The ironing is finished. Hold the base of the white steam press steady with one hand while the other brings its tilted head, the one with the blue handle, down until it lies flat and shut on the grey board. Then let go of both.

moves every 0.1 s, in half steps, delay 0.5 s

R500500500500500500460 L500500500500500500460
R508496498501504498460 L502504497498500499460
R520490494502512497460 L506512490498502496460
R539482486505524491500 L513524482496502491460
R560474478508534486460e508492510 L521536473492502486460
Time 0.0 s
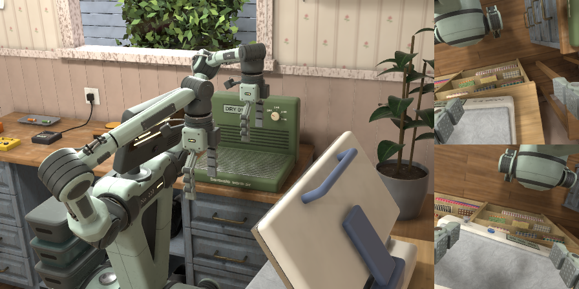C523 R487644532500600500538500593116e423610482 L523643615500600500537500593116e488607689

R574466475509542485460e511488516 L524544468489504484460
R580458474512550484462e517486518 L527548467490506482460
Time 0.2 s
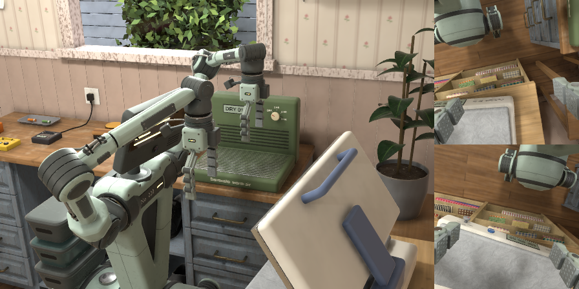C523 R487644532500600500538500593116e423610482 L523643615500600500537500593116e488607689

R583456471515554483500e520488517 L528552466489506479460
R582456470517554484500e523488519 L526554465489504479460
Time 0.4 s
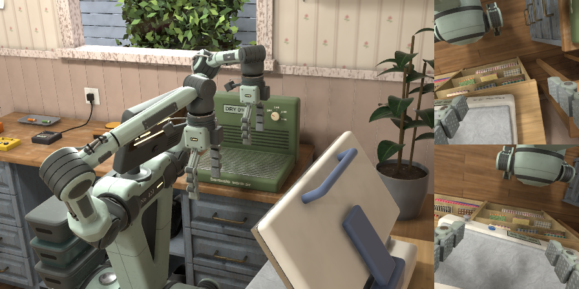C523 R490642531502600501544498590102e424610483 L524645614502600499538500592101e489607689

R582454473518554485500e526488523 L527554467488504481464
R583454471522556488500e530488523 L528554470488506481500
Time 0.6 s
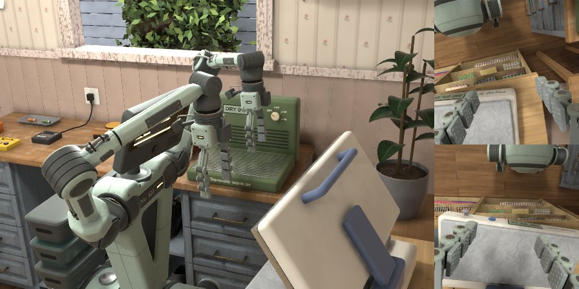C523 R498639528508600504556492582074e425609483 L526650610508600496539501592073e489608689

R583454471523556489500e540498515 L527556472489506479500
R583456471526556488500e548504511 L526556474491504480500
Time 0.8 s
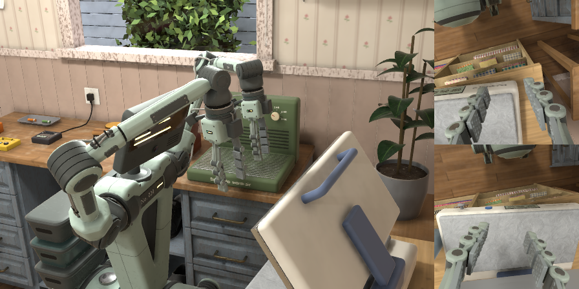C523 R507634525515599507571484569045e427608485 L529655607515598492541501591043e490609690

R584458470528558489500 L525558475491504480500
R586460471529558492500 L524560477489504479500
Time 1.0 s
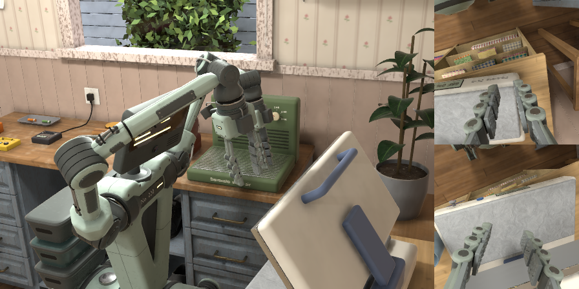C523 R516629522521597510583476551043e430606488 L532661603523597488543501590014e491610691

R580466474530554493500 L520556482491504480500
R570474478528548493500 L517548487492504483500e515508498
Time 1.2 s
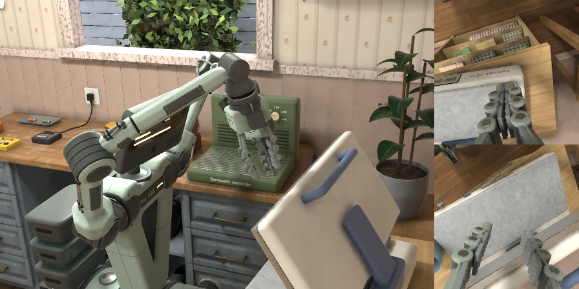C523 R525624519528595513590469530043e434605491 L535668599529594483545502589000e492611691

R555482480522536495500 L511538490493502489500e524516503
R540488489515524498500 L508526495495502492500e521518504
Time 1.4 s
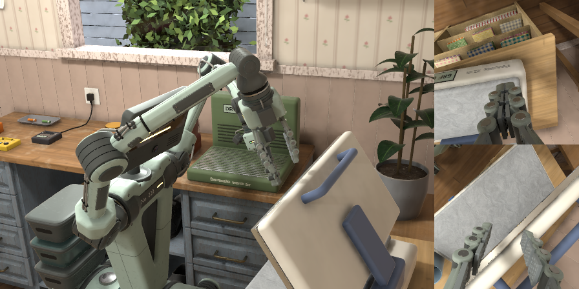C523 R534619516534592516593464506043e439605492 L538674596536591480546501589000e494611691

R523494493508514498500 L504514498e514514504
R508498498504506498500 L503506499499500497500
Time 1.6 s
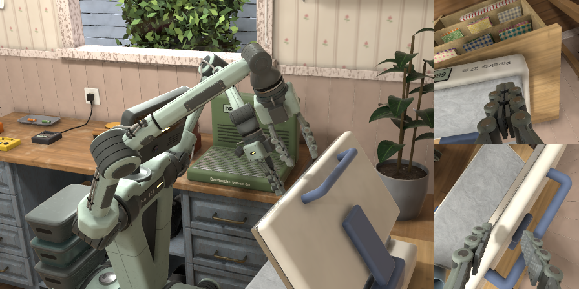C523 R544615512540590519591463482043e446605495 L541681594543587476548501588000e495612690

L500500500
hold
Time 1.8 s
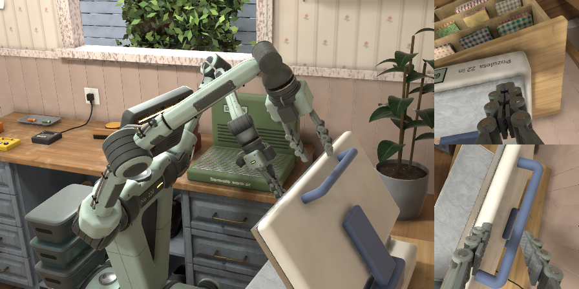C523 R551612510545587520586464463043e451606498 L542686592547584473549500587000e496612690

hold
R503506502 L504504498
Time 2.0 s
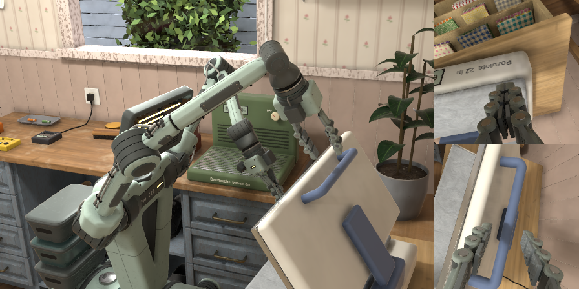C523 R554611509547586521583466455043e455607500 L543688592549582472550500587000e499614690

R510516506 L509512496
R521534511 L516524493
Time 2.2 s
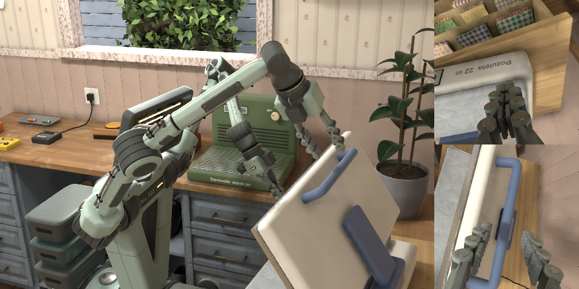C523 R555611509548585522582466453043e456607500 L543689592550582472550500587000e500615690

R529548513 L521532489e528508485
R529552513 L523536489e541522487
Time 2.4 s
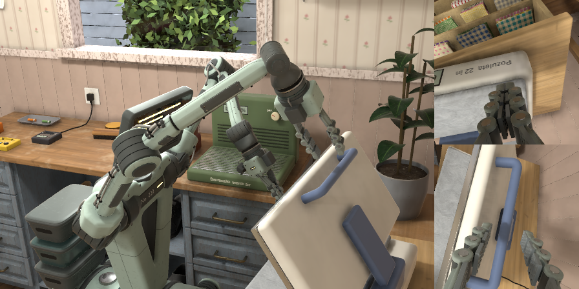C523 R555611509548585522582466453043e456607500 L543689592550582472550500587000e500614690

R528548512 L523536489e538522488
R520536510 L518528490e526512488
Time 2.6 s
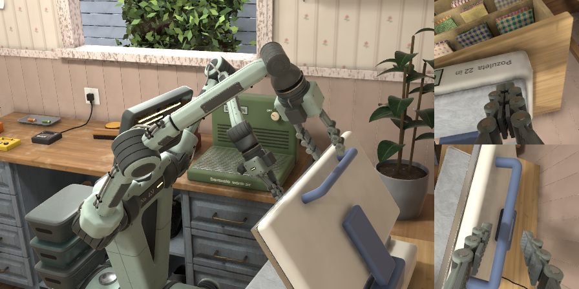C523 R555612509548585521582466453043e455607500 L544689592550582472550500587000e500614690

R513526506500500500468 L511518493e515504491
R508514502 L508512495
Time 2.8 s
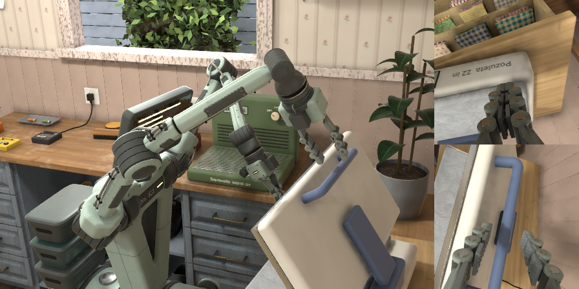C523 R558616510548585522582466453043e456608499 L546692591550582472550500587000e502614688

L507512497
L508512495
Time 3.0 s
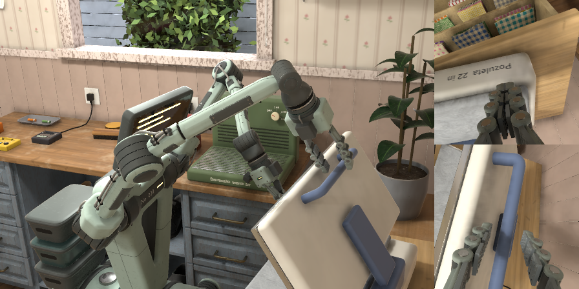C523 R561622512548585522582466453043e457609497 L549697589550582472549500587000e506617686

L510512495e515512498
L510510495e516516501
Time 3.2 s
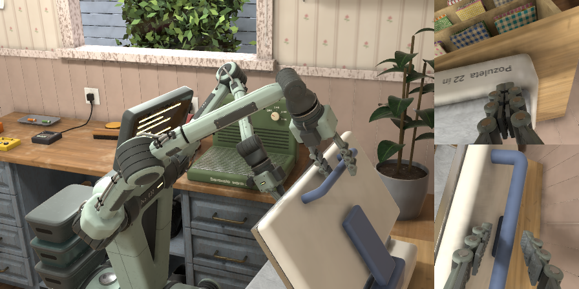C523 R564626513548585521582466453043e457610497 L550699588550582472550500587000e509618685

L512508496e508508498
hold
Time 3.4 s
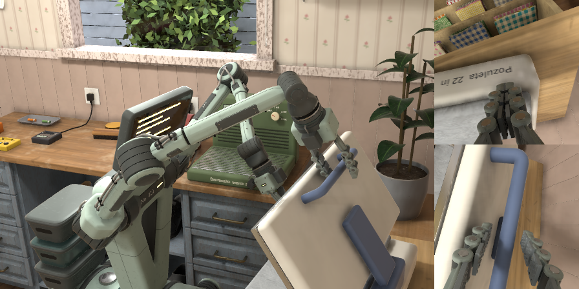C523 R564627513548585521582466453041e458611496 L551700588550582472550500587000e510618684

hold
R503502499500500500490
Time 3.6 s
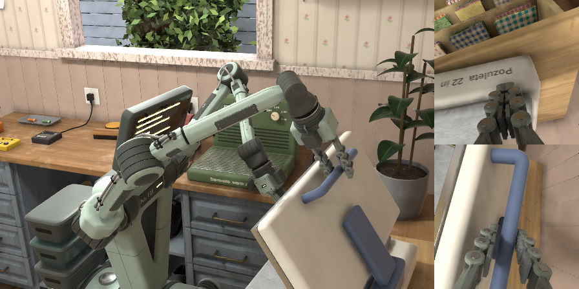C523 R564627513548585521582466453019e458611496 L551701588550582472550500587000e511618683

hold
R500504500
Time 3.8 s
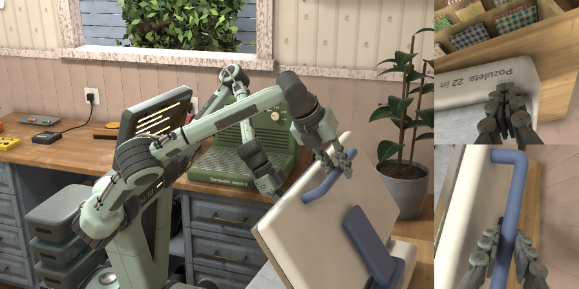C523 R564627513548585521582466453019e458611496 L551701588550582472550500587000e512620684

R487512506498500499500
R471522517496500495500e446486476
R454536526496500495500e430492464
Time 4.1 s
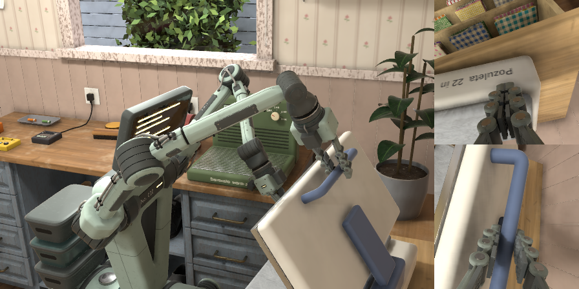C523 R564627513548585521582466453018e458611496 L551701588550582472550500587000e512620684

R443548531496500495500e431506453
R439562535495500492500e430516450
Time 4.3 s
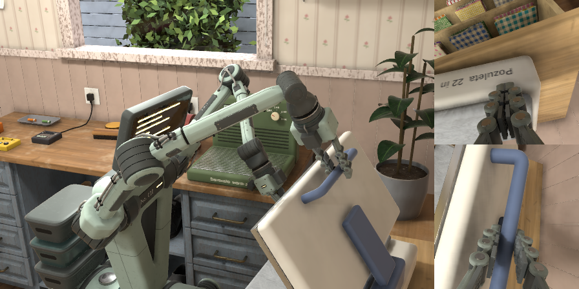C523 R564627513548585521582466453018e458611496 L551701588550582472550500587000e512620684

R439570535495500492500e435526448
R442578533495498492500e451536446
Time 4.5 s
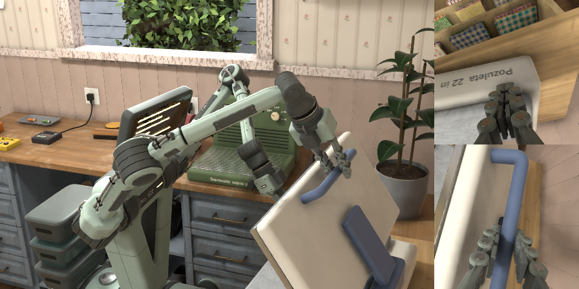C523 R563627514549585521581464454018e455610495 L551701588550582472550500587000e512620684

R449582530495498492500e458536453
R454586526497500493500e465532465
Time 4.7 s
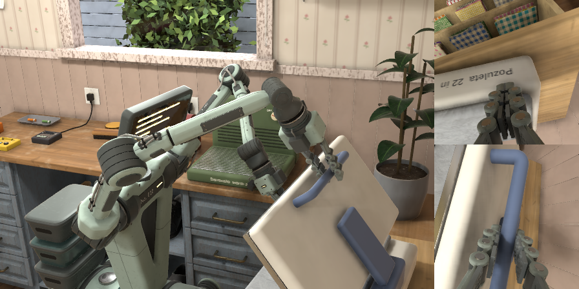C523 R558630517553583518579460454019e447609491 L551701588550582472550500587000e512620684

R460586523496500495500e478536467
R468580518495498497500e488530474
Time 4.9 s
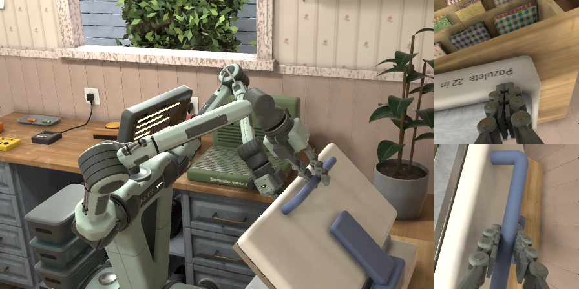C523 R551636520557581516577454455019e439610486 L551701588550582472550500587000e512620684

R475574513497498498500e491522480
R482566510498500499500e499522483
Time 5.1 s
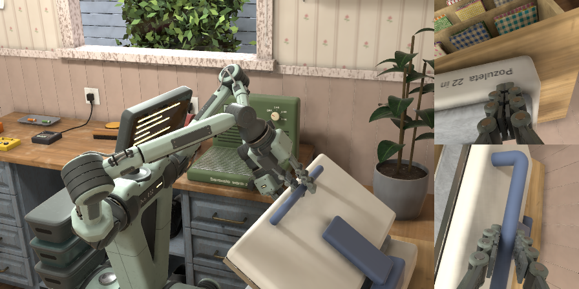C523 R545644524561578514575449457019e433614480 L551701588550582471550500587000e512620684

R486558508498500499500e504526482
R491548506498500499500e506520487
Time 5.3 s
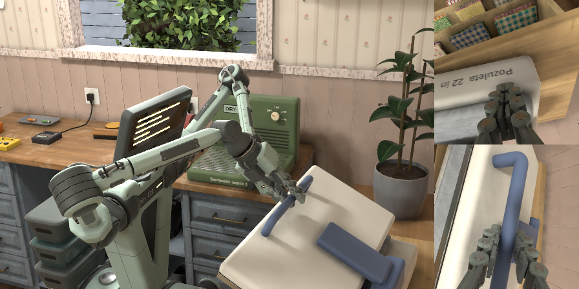C523 R540652527565575512572445458019e428617476 L551701588550582472550500587000e512620684

R493540503500500500500e502512492
R496536502
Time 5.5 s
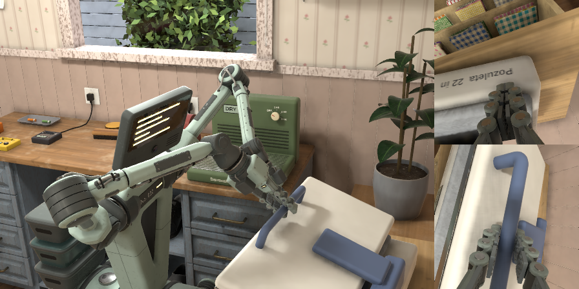C523 R536660529568573510570441460019e426621473 L551701588550582472550500587000e512620684

R496532502501500503500
R497528501
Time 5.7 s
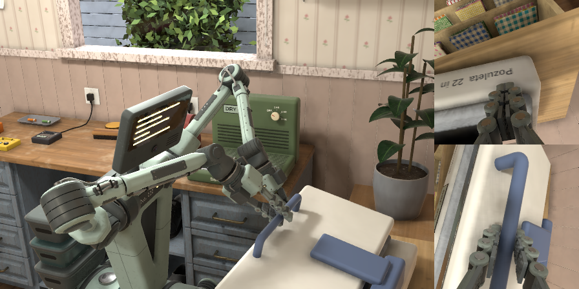C523 R534666531569571509568438461019e426623471 L551701588550582472550500587000e512620684

R499520502500500500500
R500512500
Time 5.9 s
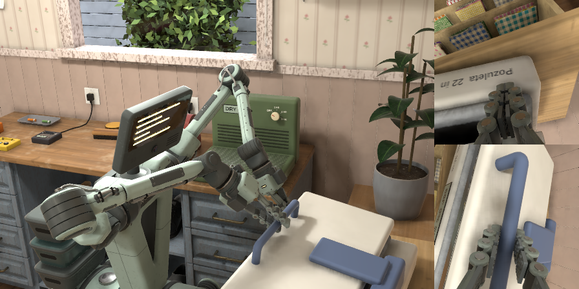C523 R533670531571570508567436461019e426625470 L551701588550582472550500587000e512620684

R500516500
hold
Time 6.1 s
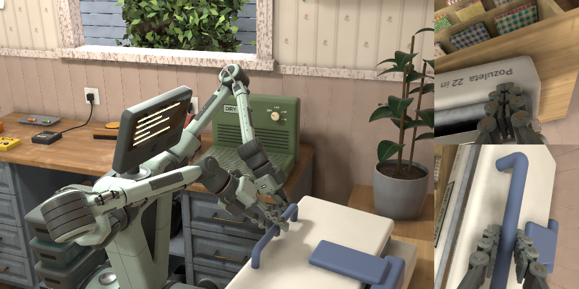C523 R532673531572569508566436462019e426626469 L551701588550582472550500587000e512620684

hold
R501510498501500503519
